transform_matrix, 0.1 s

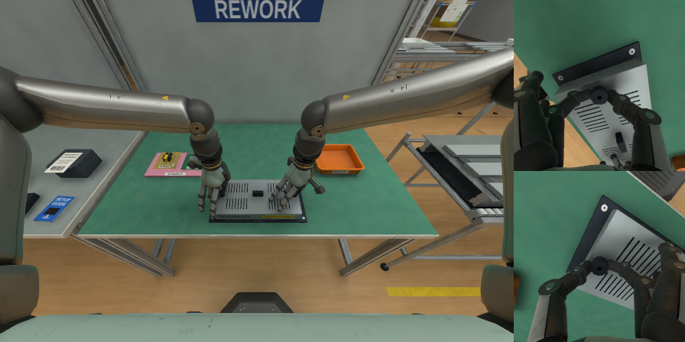R 488 -137 67, -1 0 -100, -55 83 0, 17, tips 0 -18 144, 23 86 141, 0 17 146, -23 88 140. L 488 129 67, 0 -2 -100, 91 -42 0, 17, tips 0 19 144, 23 -83 142, 0 -16 145, -23 -83 142. Base. Head 0 48. Camera 135 0 579, 67 0 -75, 0 -100 0
right matrix: -0.833 -0.553 -0.006 0.488 -0.553 0.833 0.000 -0.137 0.005 0.004 -1.000 0.067; gripper: 0.017; thumb: 0.000 -0.018 0.144; index: 0.023 0.086 0.141; middle: 0.000 0.017 0.146; ring: -0.023 0.088 0.140
left matrix: 0.422 0.907 -0.004 0.488 0.907 -0.422 -0.016 0.129 -0.017 0.003 -1.000 0.067; gripper: 0.017; thumb: 0.000 0.019 0.144; index: 0.023 -0.083 0.142; middle: 0.000 -0.016 0.145; ring: -0.023 -0.083 0.142
base: 0.000 0.000 0.000
head: 0.000 0.838

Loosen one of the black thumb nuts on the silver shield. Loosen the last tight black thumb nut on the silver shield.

right matrix: -0.461 -0.887 -0.007 0.487 -0.887 0.461 -0.003 -0.137 0.005 0.005 -1.000 0.068; gripper: 0.002; thumb: 0.000 0.015 0.125; index: 0.023 0.079 0.145; middle: 0.000 -0.032 0.110; ring: -0.023 0.085 0.142
left matrix: -0.071 0.997 -0.005 0.487 0.997 0.071 -0.018 0.130 -0.018 -0.006 -1.000 0.068; gripper: 0.003; thumb: 0.000 -0.015 0.125; index: 0.023 -0.077 0.145; middle: 0.000 0.029 0.112; ring: -0.023 -0.077 0.145
